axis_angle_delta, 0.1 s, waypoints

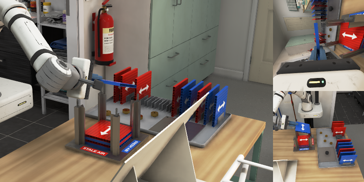R 661 -64 225, -5 94 -35, 3 -34 -94, 8. Base. Camera 1337 -1061 643, -45 82 -35, 87 49 3

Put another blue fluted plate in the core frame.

position: 0.0 -1.1 -0.6; rotation: 0.67 0.46 -0.58 2.0; gripper: 0.5
